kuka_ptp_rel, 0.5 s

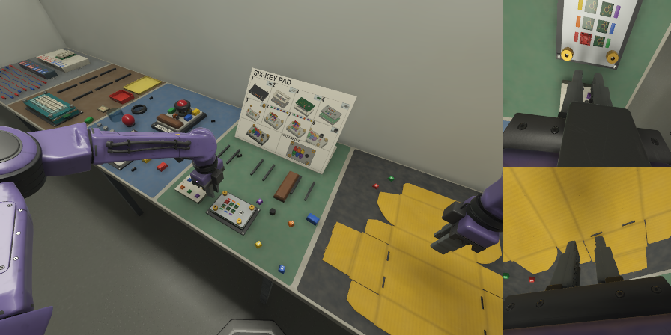R joints 139 113 54 128 30 139 97, 333 -440 153, 0 0 -100, -77 64 0, 24. L joints 110 30 54 93 -51 -75 -45, 526 139 67, 0 0 -100, -86 50 -1, 15. Torso joints 744. Base. Camera 128 1 637, 66 2 -75, 2 -100 0

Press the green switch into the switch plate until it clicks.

R: PTP_REL {A1 -0.06, A2 0.09, A3 0.06, A4 -0.05, A5 -0.02, A6 -0.03, A7 -0.12}
L: PTP_REL {A1 -2.28, A2 5.61, A3 -0.77, A4 -4.91, A5 -0.48, A6 -0.78, A7 -9.16}
